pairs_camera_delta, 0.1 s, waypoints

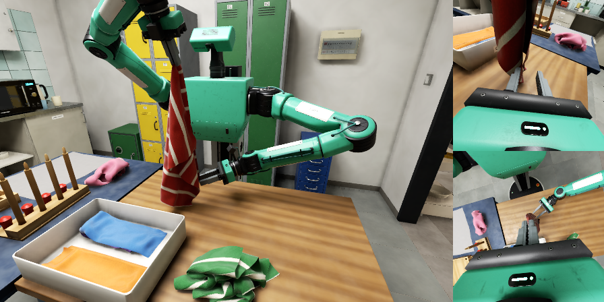R -150 -265 629, 18 65 74, 93 13 -34, 3. L -93 111 834, -94 33 -3, -16 -36 92, 34. Base. Camera 516, 0 -93 -38

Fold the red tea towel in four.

R: position x=+0 y=+0 z=+0 rotation rx=+0.0 ry=+0.3 rz=+0.2 grip=+3 | L: position x=-10 y=+4 z=+0 rotation rx=-0.1 ry=+0.4 rz=+0.1 | base forward=+0 left=+0 turn_left=+0.0
